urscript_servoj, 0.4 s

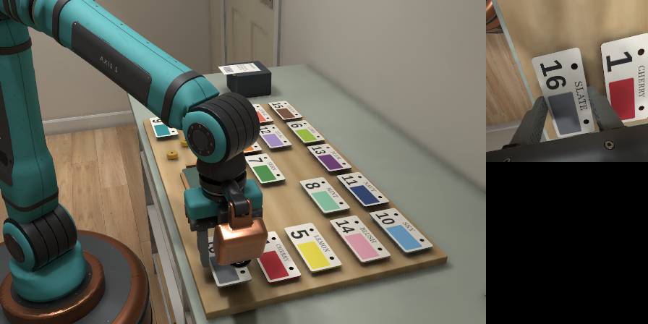R joints 31 1 108 0 71 36, 567 -304 49, -1 0 -100, 92 40 -1, 54. Camera 665 -916 565, -9 87 -49, 99 11 0
servoj([0.5404, 0.0182, 1.8893, -0.0027, 1.2356, 0.6228])
rq_move(130)

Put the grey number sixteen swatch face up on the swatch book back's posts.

servoj([0.4353, -0.1028, 1.9252, -0.0024, 1.3212, 0.7274])
rq_move(153)
